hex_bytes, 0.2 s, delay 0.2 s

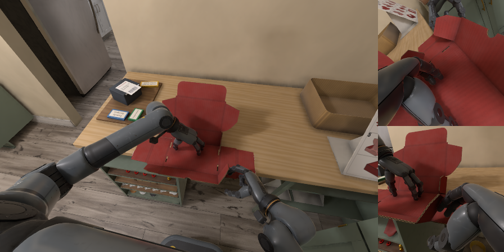R 145 576 220, -65 71 28, 19 -20 96, 49, tips 17 14 124, 27 80 125, 6 80 124, -13 40 66. L -6 591 366, 1 100 2, -99 1 16, 82, tips 17 2 123, 28 -96 125, 6 -97 124, -13 -40 66. Base. Head 12 50. Camera 1408, 0 77 64, 100 0 0

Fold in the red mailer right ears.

87683185783B7BD82181D7FF85E8008017CE8008007E680080080080080080080080080080025A800800800800800800800800800800800800800800800800800
